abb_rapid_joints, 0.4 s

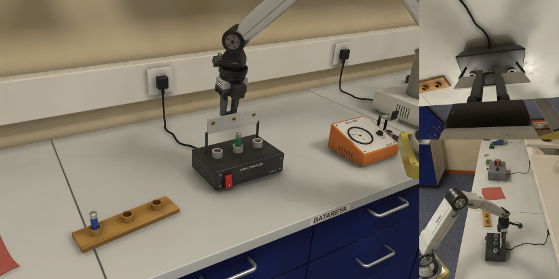R joints 9 33 100 -7 41 41, 587 -93 1012, 9 -10 -99, -71 -71 0, 20. Camera 375 803 1387, 25 -86 -45, -96 -28 1
MoveAbsJ [9.2,32.5,100.3,-6.9,41.2,40.8], vmax, fine, tool0;
g_MoveTo 20.0;

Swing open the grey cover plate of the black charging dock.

MoveAbsJ [10.4,35.7,97.3,-4.8,42.4,38.0], vmax, fine, tool0;
g_MoveTo 19.0;
